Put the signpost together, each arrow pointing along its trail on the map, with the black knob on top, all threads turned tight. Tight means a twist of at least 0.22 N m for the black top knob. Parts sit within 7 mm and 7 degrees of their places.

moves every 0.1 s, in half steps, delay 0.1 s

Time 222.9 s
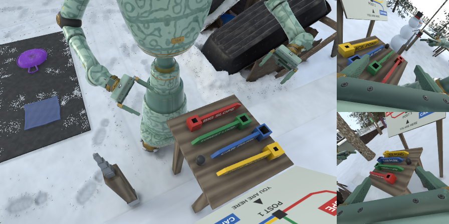C556 R487647363589530465457529414110e401608441 L622643399432530434427472562110e624595490

hold
L500492490500496498500
L499478472502490494500
L498462454502482488500
L498450440503476484500
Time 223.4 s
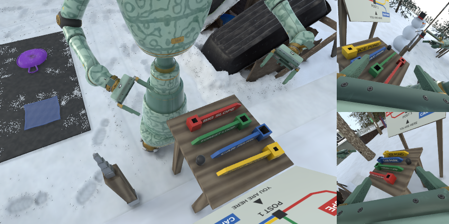C556 R487647363589530465457529414110e402608441 L622640395436533431423474558110e624594491

L497442432505474482500
L497438428505472482500
L493438430505470482500
L489436432507470482500
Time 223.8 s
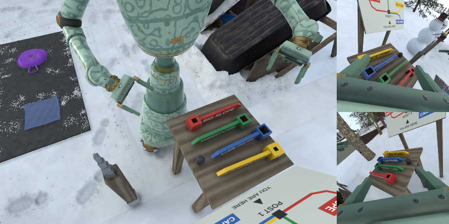C556 R487647363589530465457529414110e402608441 L621628380456543421410483541110e627589492

L484436439507470484500
L478438449507472486500e525464467
L472444459507476486500e507500466
L467450469508476488500e499518464
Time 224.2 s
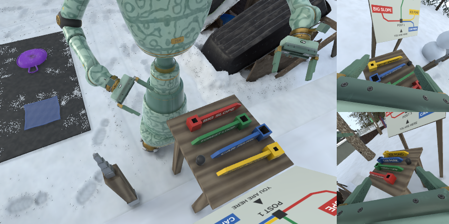C556 R487647363589530465457529414110e402608441 L617615368478551417403492522110e633579486

L463454481508476488472
L466468497506480490500
L472480505504486494500
L484492505502492498500
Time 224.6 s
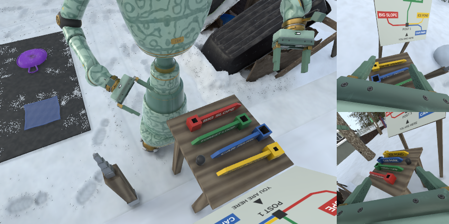C556 R487647363589530465457529414110e401608441 L609606365494557418400499506082e633583479

hold
L500500500
hold
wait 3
B496503495
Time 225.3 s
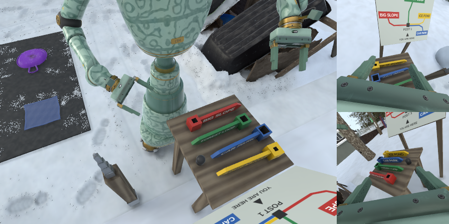C556 R487647363589530465457529414110e401608441 L607606365496557418400500504082e632584478

B491508488
B485513480
B479518473
B474522466
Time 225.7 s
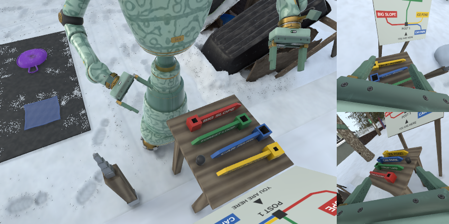C556 R485647367588530462454529416110e402608448 L606606366494557418400500507082e635584478

B471525461
B469527457
B467529455
B467530455
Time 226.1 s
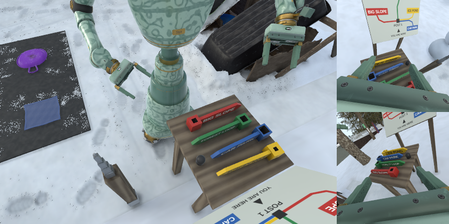C556 R480647385583530453445529422110e408608475 L600606370485557419402500519082e642584478

B467530456
B469528458
B472524462
L498500498 B475521467
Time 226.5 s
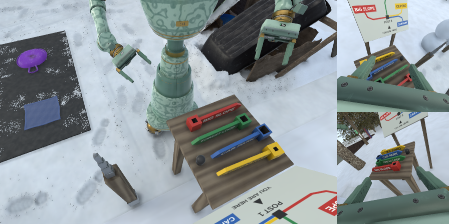C556 R478646407576530442435528430110e418608506 L595606376474557422405500532082e650584477

B480517474
B486512481
B492507489
hold
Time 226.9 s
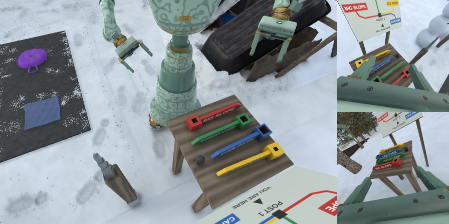C556 R478646421571530436429528435110e426608524 L592606380468557425408500539082e655584476

hold
hold
hold
hold
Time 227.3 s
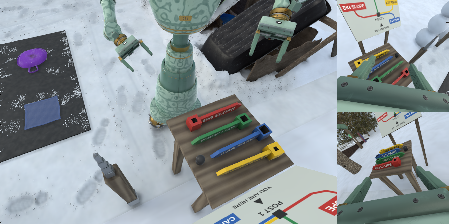C556 R478647421570530436429529436110e427608525 L591606380467557425408500540082e655584476

R500500500 L500500500
R500506500e496504498 L500506500e498510500
R500516500e492510496 L500516500e498522500
R500524500e490518496 L500524500e498532500
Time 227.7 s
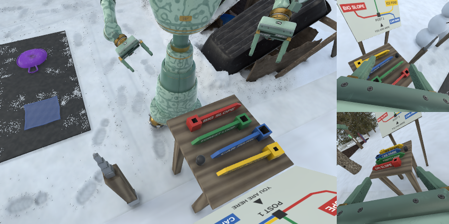C556 R478647421570530436429529436110e426609525 L591606380467557425408500540082e655585476

R498530500e492526496 L500530500e498538498
R500540500e492532496 L498540500e498546498
R500546500e496536496 L500546500e498550500
R500554500e500540496 L500554500e496552502
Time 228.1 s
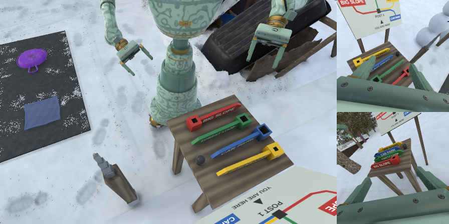C556 R478654421570530436429529436110e425614524 L591613380467557425408500540082e655593476

R500548502e500538496 L500550500e498548500
R500540500e498536498 L500540500e500544498
R500538500e496536498 L500538500e502542498
R500540500e496536498 L500542500e502544498
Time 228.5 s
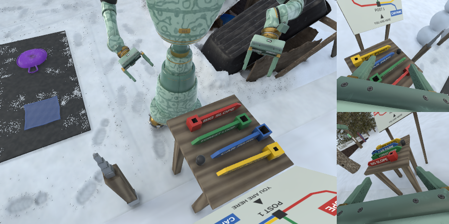C556 R478665421570530436429529436110e424622523 L591624380467557425408500540082e655604476

R500542502e498536498 L500544500502500500500e502544498
R500540500e498536498 L500540500e502542498
R500542500e500536498 L500540500e502544498
R500540500e498536498 L500540500e502542500
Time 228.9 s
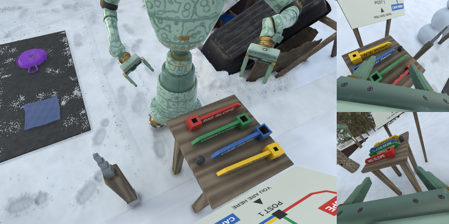C556 R478674421570530436429529436110e424630522 L591633380467558425408499540082e655613476

R500540500502500500500e500536498 L500542500e502542500
R500540502e500536498 L500540500e502542500
R500538502e500534498 L500538500e502542498
R498542500e500534498 L500542502e502542500
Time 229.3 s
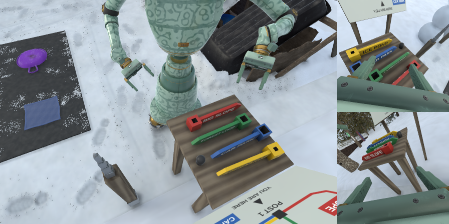C556 R478683421570531436429529436110e424638522 L591642380467558425408499540082e655622475

R498540500e500534496 L500540500e502540500
R500538500e500534498 L500538500e502540498
R500540500e502534498 L500540500e502542498
R500538500e502534498 L500538500e502540498
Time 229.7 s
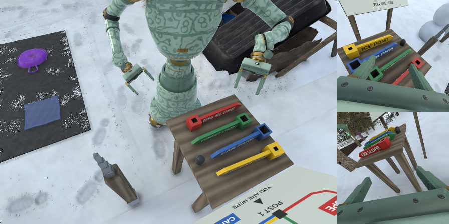C556 R478692421570531436429529436110e424646521 L591651380467558425408499540082e655631475

R500538500e502534498 L500538500e502540498
R500538500e502534498 L500538500e502540498
R500538500e502532498 L500538500e502542498
R502538500e502532498 L498538502e502542498
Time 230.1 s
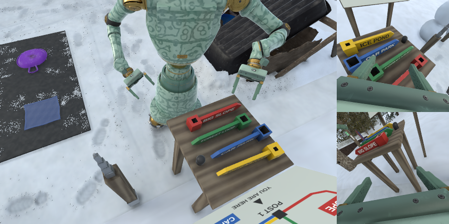C556 R478700421570531436429529436110e424653521 L591660380467558425408499540082e656640475

R500538502e502532498 L498538502e502542498
R500540502e504534498 L500542500e500544500
R500538500e504532498 L500538500e500542500
R500536500e502532496 L500536500e500542500
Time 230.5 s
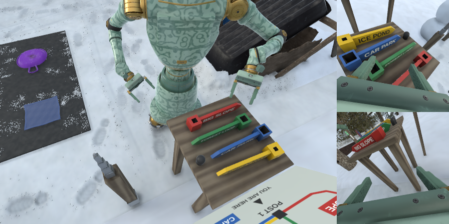C556 R478709421570531436429529436110e425660520 L591669380467558425408499540082e656649474

R500530500e500528498 L500530500e502540498
R500524500498500500500e498524498 L500522502498500500500e502538496
R500516500 L500514502e500528500
Le496516500
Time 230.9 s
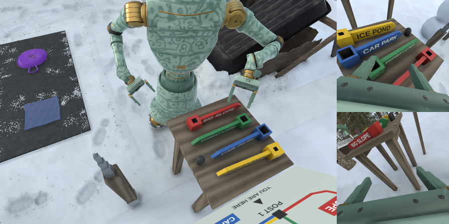C556 R478716421570531436429529436110e425666520 L591675380467557425408500540082e657658474

hold
L500500502
L500502500
hold
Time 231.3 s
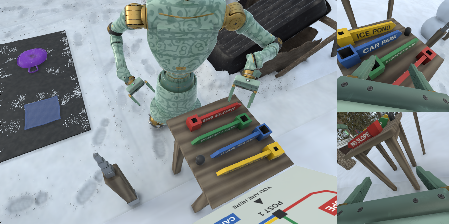C556 R478717421570530436429529436110e425667520 L591676380467557425408500540082e656660474

hold
L510500494500506500500
L523500485502514500500
L539502476502522498500
L549502470502528498500
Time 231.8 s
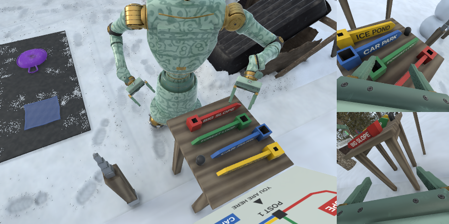C556 R478717421570530436429529436110e425667520 L594676378464558427410500544082e658657474

L557504466502532498500
L561506464502534500500e513458477
L565506461502534500500e501492470
L563508464502536500500e490518460
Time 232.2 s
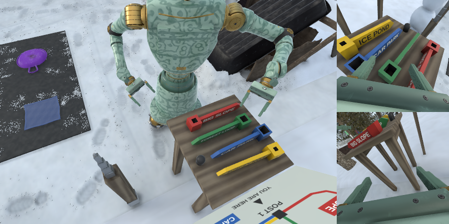C556 R478717421570530435429529436110e425667520 L606677371449559438423500563082e663644471

L561514466502536498500
L559518468500534498500
L553520470500530498500
L547520474500528498500
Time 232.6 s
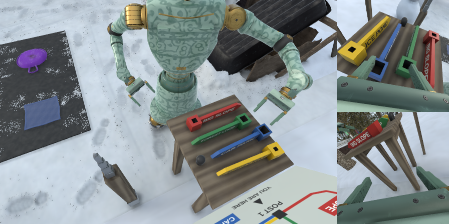C556 R478717421570530436429529436110e425667520 L619680363435560453441499581082e660649461

L537516481500522498500
L529514485500516498500
L518510491500508498500
L506504498500502498500
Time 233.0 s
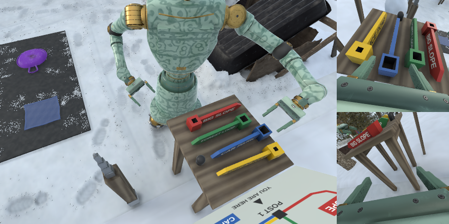C556 R478717421570530436429529436110e425667520 L628684358429561465456500590082e656650449

hold
hold
L492518496
L484536493
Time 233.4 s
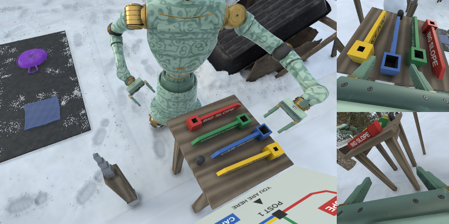C556 R478717421570530436429529436110e425667520 L628684358429561466457500590082e655650448

L478552491
L474558489
L476554489
L478546491
